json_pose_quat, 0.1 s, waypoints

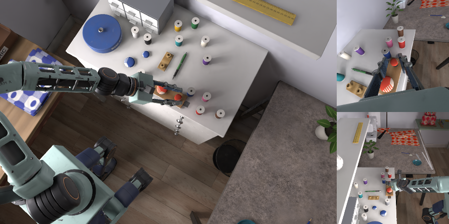R 515 -45 923, 50 -62 -60, -78 -63 0, 38. Camera 319 -174 1851, 14 12 -98, 64 -77 0
{"arm": {"position": [0.515, -0.045, 0.923], "rotation": [0.191, 0.806, -0.387, 0.405], "gripper": 0.038}}

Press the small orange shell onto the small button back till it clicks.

{"arm": {"position": [0.515, -0.045, 0.943], "rotation": [0.188, 0.809, -0.387, 0.401]}}
